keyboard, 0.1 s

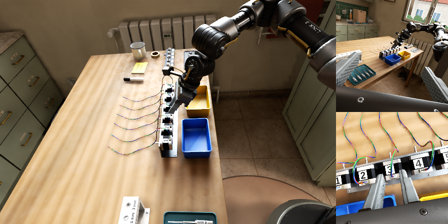R -43 550 550, -50 87 3, 5 0 100, 26. L 362 278 -126, -58 7 81, 82 2 58, 110. Camera 664, -8 72 69, 99 11 0

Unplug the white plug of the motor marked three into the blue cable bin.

R> a1 f2 w1
